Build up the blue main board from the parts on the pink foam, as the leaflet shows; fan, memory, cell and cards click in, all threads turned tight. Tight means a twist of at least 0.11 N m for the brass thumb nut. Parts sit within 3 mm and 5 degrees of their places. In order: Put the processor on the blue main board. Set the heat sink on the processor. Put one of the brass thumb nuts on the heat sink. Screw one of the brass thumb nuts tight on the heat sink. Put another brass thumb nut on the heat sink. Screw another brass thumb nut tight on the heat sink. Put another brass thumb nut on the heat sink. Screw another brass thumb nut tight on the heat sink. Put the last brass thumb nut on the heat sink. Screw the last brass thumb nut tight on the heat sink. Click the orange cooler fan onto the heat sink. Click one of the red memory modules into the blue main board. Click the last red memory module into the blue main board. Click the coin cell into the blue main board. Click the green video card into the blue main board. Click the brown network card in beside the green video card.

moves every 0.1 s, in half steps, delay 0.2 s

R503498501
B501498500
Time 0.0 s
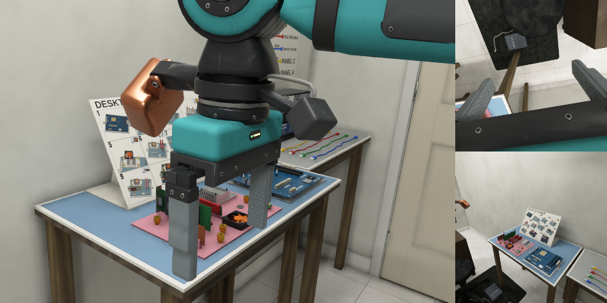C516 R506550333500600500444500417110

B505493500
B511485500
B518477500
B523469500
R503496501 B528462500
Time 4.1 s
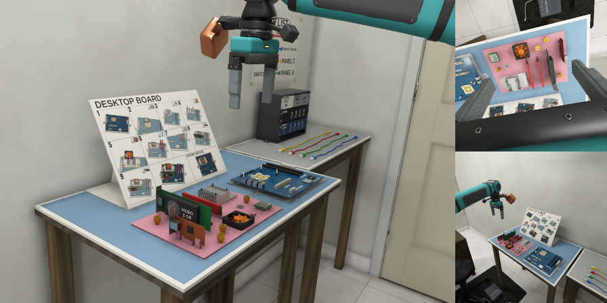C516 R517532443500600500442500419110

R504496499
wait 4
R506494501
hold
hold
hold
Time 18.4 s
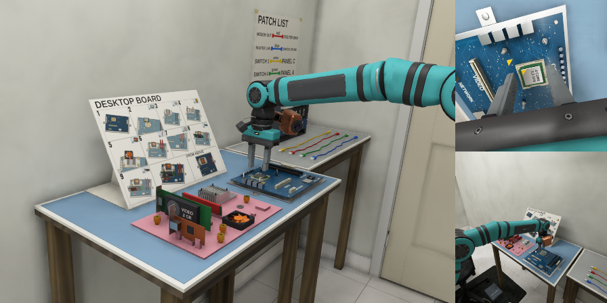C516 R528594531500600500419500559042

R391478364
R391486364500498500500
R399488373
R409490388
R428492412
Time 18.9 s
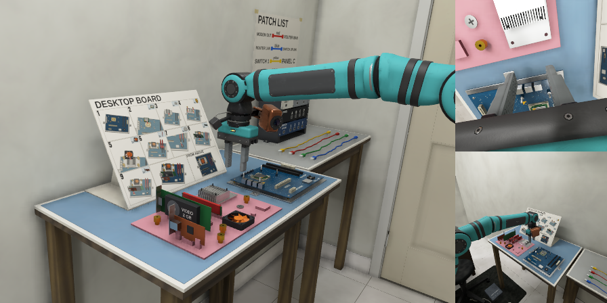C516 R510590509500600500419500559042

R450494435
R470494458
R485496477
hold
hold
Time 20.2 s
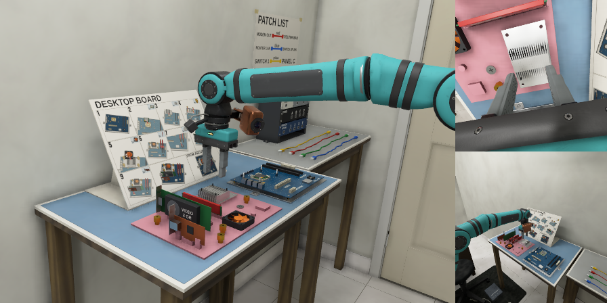C516 R497589494500600500419500558042

hold
R503508500500500500540
R503518500500500500540
R503534500500500500535
R503544498
R503550498
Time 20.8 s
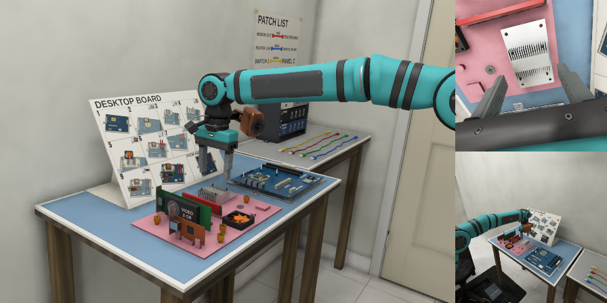C516 R498591494500600500419500558085

R502552499
R502550499
R503544500
R503534500
R503524500
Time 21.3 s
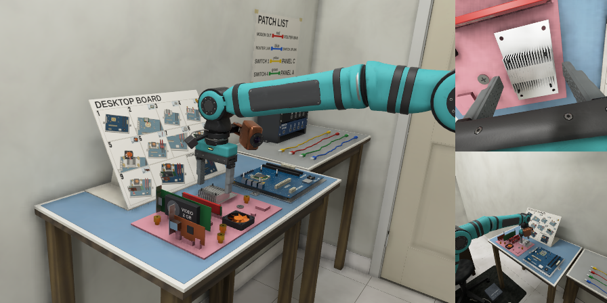C516 R498600494500600500419500558085

R502514499
hold
hold
hold
hold
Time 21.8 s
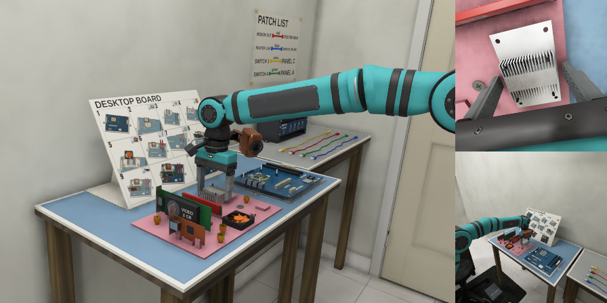C516 R498604494500600500419500558085

R502498499500500500460
R502498499500500500460
R502498499500500500460
R503498500500500500490
R503490500500500500490
R504476502500500500490
R511456512
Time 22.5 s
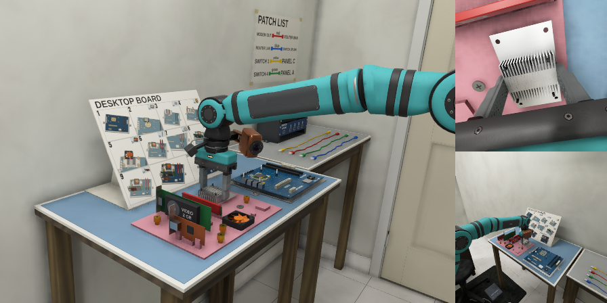C516 R498605494500600500419500558065

R524436527
R547430555
R572438586
R594456610
R608472627
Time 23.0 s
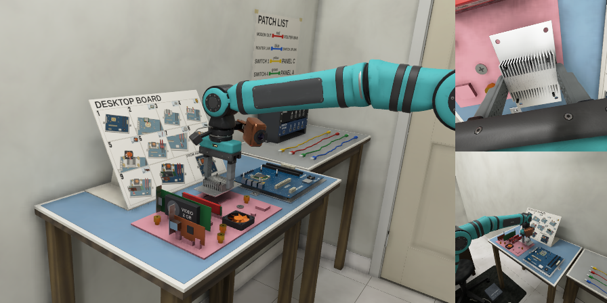C516 R502596499500600500419500558065

R611486632
R613494634
R605498625
R594500608
R575504584
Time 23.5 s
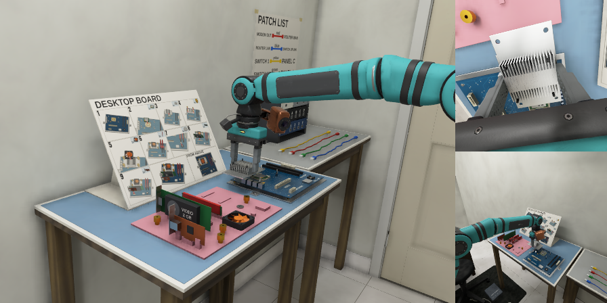C516 R521592522500600499419500558065

R553508558
R533508535
R517504518
hold
hold
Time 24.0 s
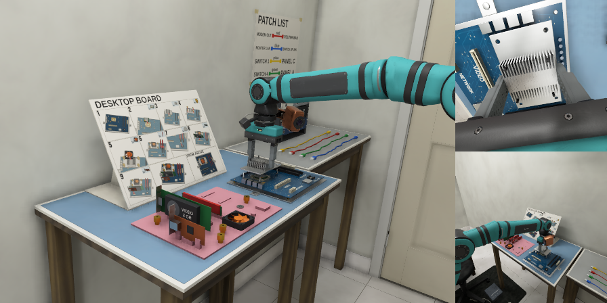C516 R533594537500600500419500558065

hold
hold
hold
hold
R499496496
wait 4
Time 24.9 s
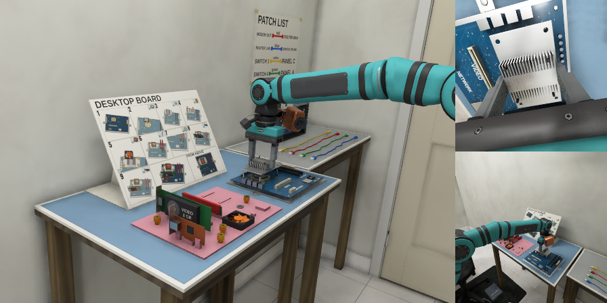C516 R533594537500600500419500558065

hold
R500500497
R499502498
R499504498
R499506498
R500508497
R500510497
R500510497
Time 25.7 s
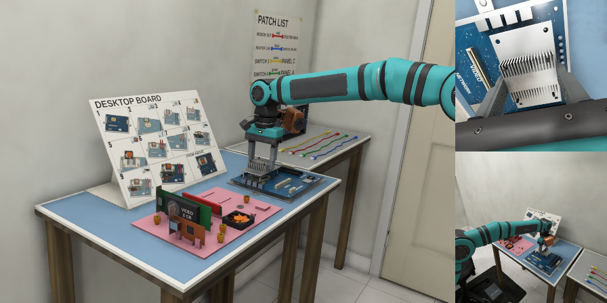C516 R533596537500600500419500558065

R500510497
R502510499
R502510499
R502510499
R500508497
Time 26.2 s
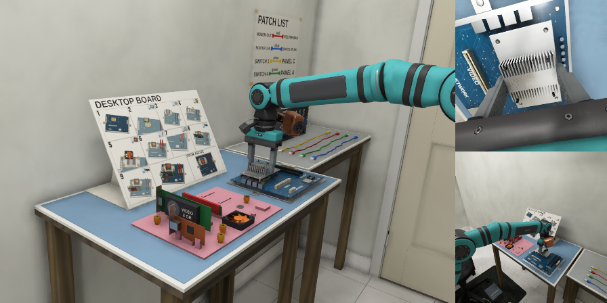C516 R533598537500600500419500558065

R500506497
hold
R500500497
hold
hold
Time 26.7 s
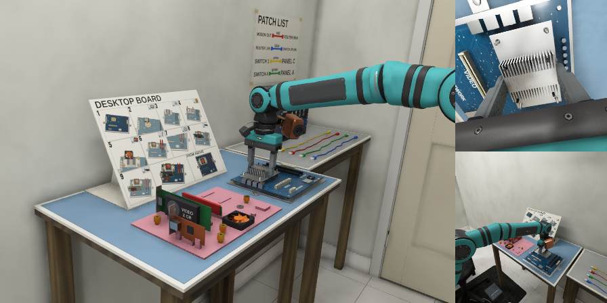C516 R533600537500600500419500558065

R500500497500502500515
hold
hold
R502498499500500500500
R502488499
R500476497
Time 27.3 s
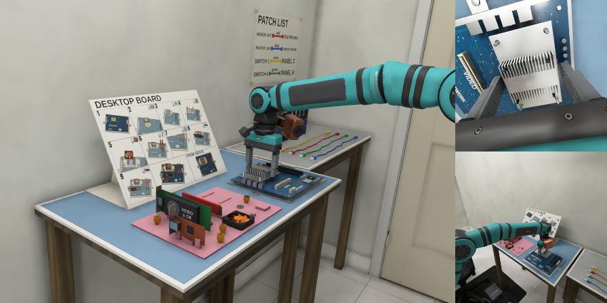C516 R533601537500600500419500559080

R500456493500494500500
R496436484500486500500
R492430464500466500500
R485438440500444500500
R480456418500424500500
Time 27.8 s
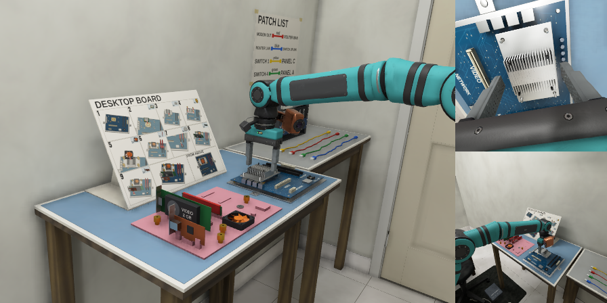C516 R533593535500600500416500554080

R475478407500410500500
R472494399500404500500
R472506398500402500500
R471508397500402500500
R475508396500402502500
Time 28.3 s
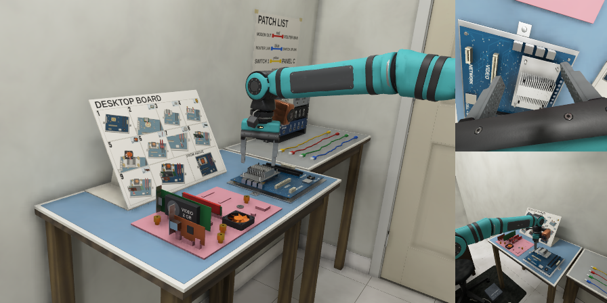C516 R529589521501600500400501508080

R473510398500402502500
R474510399500402502500
R477508405500410500500
R478508418500420500500
R483506434500438500500
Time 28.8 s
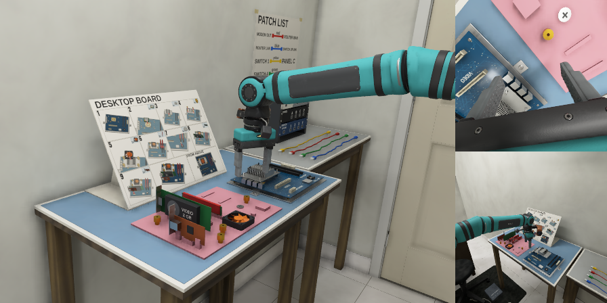C516 R523591500500600500419500441080

R489502452499454501500
R494502470499472501500
R497500484498484501500
hold
hold
